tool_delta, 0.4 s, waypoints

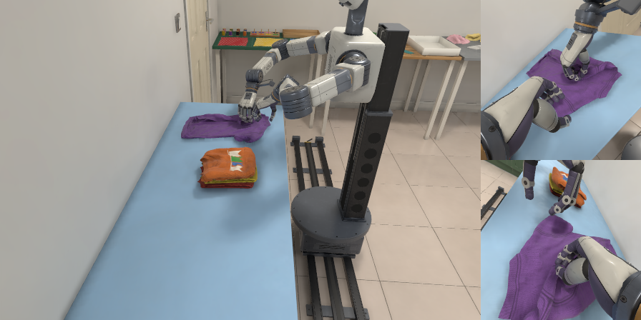R 58 790 1575, 8 99 -8, -43 -4 -90, 0, tips 16 44 121, 21 57 123, 4 59 124, -13 57 122, -28 58 109. L 121 721 1462, 5 99 12, 93 0 -37, 39, tips 15 -20 124, 21 -74 125, 4 -74 125, -12 -75 122, -27 -76 110. Base. Camera 816, 0 55 84, 100 -1 0

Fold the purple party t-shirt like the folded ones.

R499492471500500500501t500502499i499497500m500499500r500499500l500500500 L501500500t500500500i500500500m500500500r500500500l500500500 B500500500
